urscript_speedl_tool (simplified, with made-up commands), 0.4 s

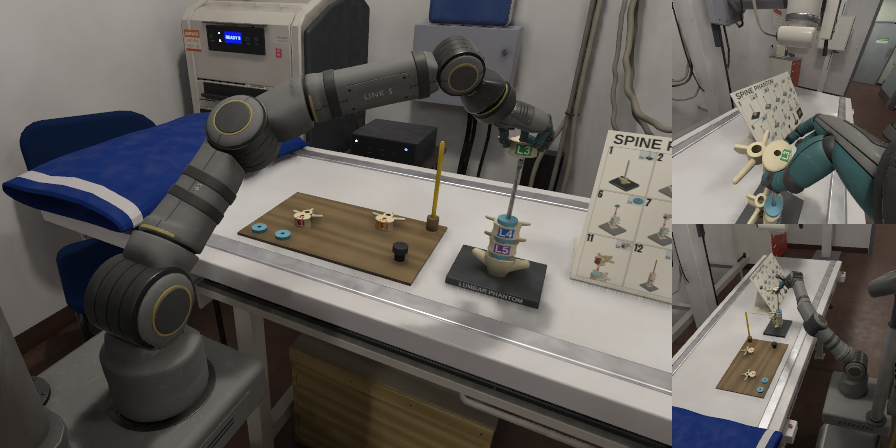R 317 236 729, 25 77 58, 92 -1 -39, 26, tips 13 13 104, 12 66 105, 6 38 53. Base. Camera 515, 0 47 88, 100 -1 0

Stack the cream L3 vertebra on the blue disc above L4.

speedl(in_tool([-0.012, -0.001, 0.015, -0.04, 0.04, 0.08]), a=5)
rq_move(221)
set_thumb([0.000, 0.000, 0.000])
set_index([0.000, 0.000, 0.000])
set_middle([0.000, 0.000, 0.000])
set_base([0.000, 0.000, 0.000])
